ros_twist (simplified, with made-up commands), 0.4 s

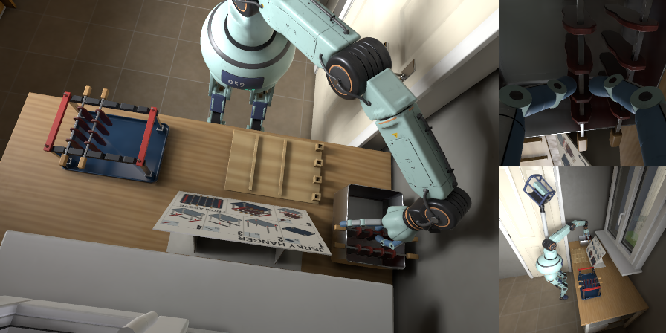R 539 452 144, 13 -9 -99, 85 -50 16, 79, tips 0 -16 147, 13 8 147, -97 56 127. Base. Camera 689 14 993, -32 6 -95, -14 99 10

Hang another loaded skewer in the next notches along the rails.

twist: {linear: {x: 0.000, y: 0.002, z: -0.031}, angular: {x: 0.00, y: 0.00, z: 0.00}}
gripper: {position: 0.080}
thumb: {thumb_x: 0.000, thumb_y: 0.000, thumb_z: 0.000}
index: {index_x: 0.000, index_y: 0.000, index_z: 0.000}
middle: {middle_x: 0.000, middle_y: 0.000, middle_z: 0.000}
cmd_vel: {linear: {x: 0.000, y: 0.000}, angular: {z: 0.000}}
